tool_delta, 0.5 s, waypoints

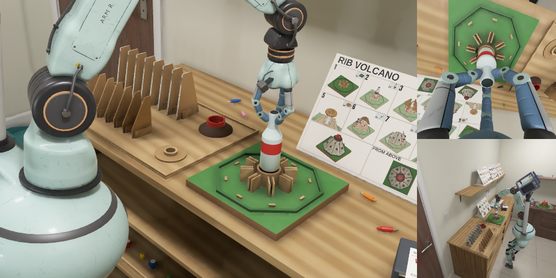R 173 556 1111, 0 100 3, -50 -2 87, 18, tips 0 -16 144, 15 10 145, -15 9 145. Base. Camera 1567, 1 49 87, 100 -3 0

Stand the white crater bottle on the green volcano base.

R500500545500500500514t500531478i460475460m541478460 B500500500
